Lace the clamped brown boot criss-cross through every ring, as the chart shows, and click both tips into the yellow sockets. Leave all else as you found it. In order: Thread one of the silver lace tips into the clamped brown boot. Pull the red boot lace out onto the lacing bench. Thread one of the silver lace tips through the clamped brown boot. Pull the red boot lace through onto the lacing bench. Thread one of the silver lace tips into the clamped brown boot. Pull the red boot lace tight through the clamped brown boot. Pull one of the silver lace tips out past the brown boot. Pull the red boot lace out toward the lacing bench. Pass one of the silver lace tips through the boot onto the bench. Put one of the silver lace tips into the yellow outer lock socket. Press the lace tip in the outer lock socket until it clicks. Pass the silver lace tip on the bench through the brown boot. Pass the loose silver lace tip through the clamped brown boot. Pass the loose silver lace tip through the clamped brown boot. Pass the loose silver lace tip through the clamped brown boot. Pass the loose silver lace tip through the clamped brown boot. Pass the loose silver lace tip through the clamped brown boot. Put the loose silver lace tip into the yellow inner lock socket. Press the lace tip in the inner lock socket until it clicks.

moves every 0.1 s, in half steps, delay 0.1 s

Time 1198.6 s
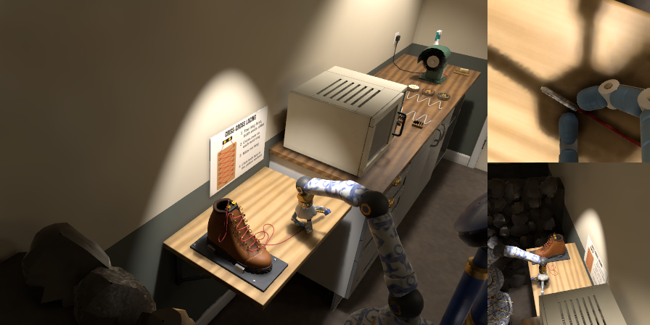C533 R578808603515598514428521434081t500389626i515509633m485508633e618721535

hold
R500500500
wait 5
R502502501t500512510i499499500m502500500
Rt500534520i496497500m504498500
Rt500533519m504498500
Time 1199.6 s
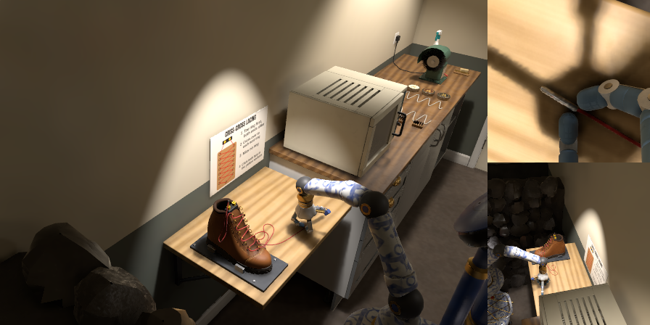C533 R578808603515598514428521434079t500390628i514508633m486508632e618721535

R502502500t500524511i496498500m504498500
Rt500514503i496498500m504498500
Rt500512500i496498500m504498500
Rt500509500i496498500m504498500
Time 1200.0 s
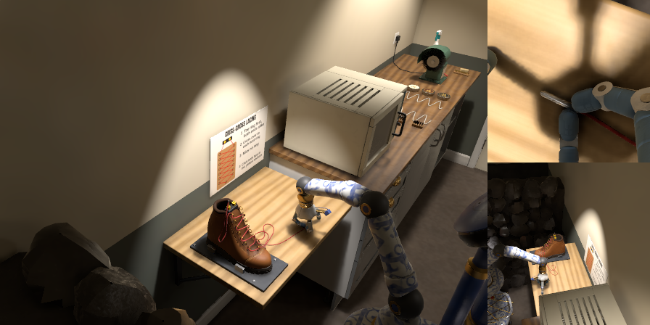C533 R579808603515598514428521434050t500424647i510506632m490506632e618721535

Ri500501500m499500500
Rt500501500m499501500
Rt500498500
hold
